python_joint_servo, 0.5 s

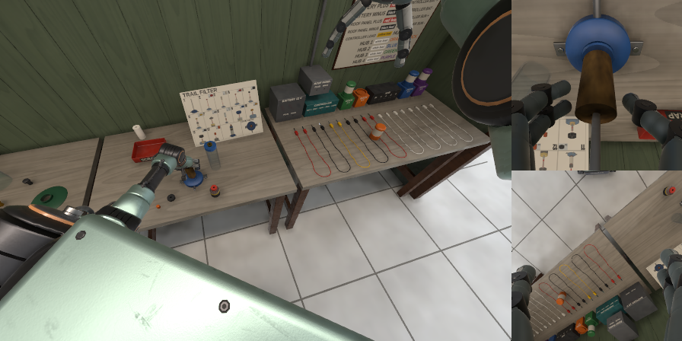R joints 111 -20 5 8 -115 -68, 623 -20 670, 0 0 -100, 0 100 0, 126, tips 0 -75 146, 12 74 147, -12 74 147. L joints 9 32 69 20 -58 -64, 528 535 109, 36 23 -90, -55 84 0, 54, tips 0 36 145, 12 -35 147, -12 -35 147. Torso joints 894. Base. Camera 123 29 865, 54 21 -81, 37 -93 0
right.servo_j([1.946, -0.346, 0.080, 0.136, -2.002, -1.189])
right.gripper.move(0.126)
right.move_thumb(0.000, -0.075, 0.146)
right.move_index(0.012, 0.074, 0.147)
right.move_middle(-0.012, 0.074, 0.147)
left.servo_j([0.156, 0.550, 1.204, 0.357, -1.007, -1.116])
left.gripper.move(0.054)
left.move_thumb(0.000, 0.036, 0.145)
left.move_index(0.012, -0.035, 0.147)
left.move_middle(-0.012, -0.035, 0.147)
torso.move(0.894)
base.move(0.000, 0.000, 0.000)

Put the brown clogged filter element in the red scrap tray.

right.servo_j([1.945, -0.347, 0.081, 0.136, -2.003, -1.189])
left.gripper.move(0.019)
left.move_thumb(0.000, 0.017, 0.143)
left.move_index(0.012, -0.018, 0.145)
left.move_middle(-0.012, -0.019, 0.145)
